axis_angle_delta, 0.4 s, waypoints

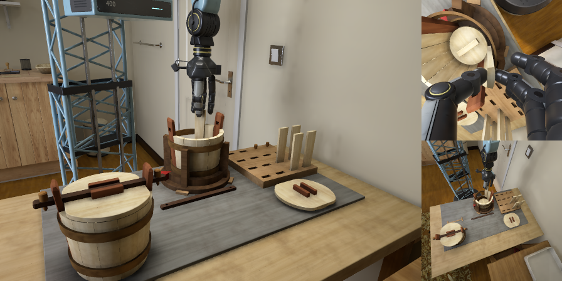R 474 70 228, 2 -5 -100, -52 86 -5, 7, tips 0 -18 176, 30 37 178, 0 13 177, -30 36 178. Base. Camera 1130 -682 471, -59 73 -34, 77 63 3

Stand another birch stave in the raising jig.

position: 0.1 0.3 -3.2; rotation: -0.43 0.90 -0.01 0.5; gripper: 0.0; thumb: 0.0 0.8 -0.3; index: 0.0 0.0 0.1; middle: 0.0 -1.1 -0.5; ring: 0.0 0.1 0.0
base: 0.0 0.0 0.0
